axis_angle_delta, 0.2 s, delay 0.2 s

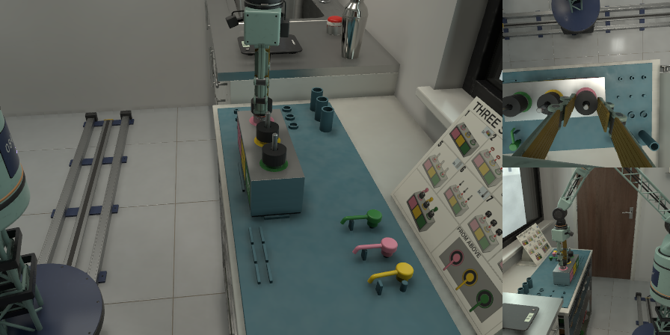R 769 -98 181, 0 0 -100, 39 92 0, 54. Base. Camera 413 -1088 716, 26 77 -58, 95 -31 0

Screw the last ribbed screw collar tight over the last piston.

position: 0.0 0.0 -1.1; rotation: -0.19 -0.98 -0.02 0.3; gripper: 4.5
base: 0.0 0.0 0.0
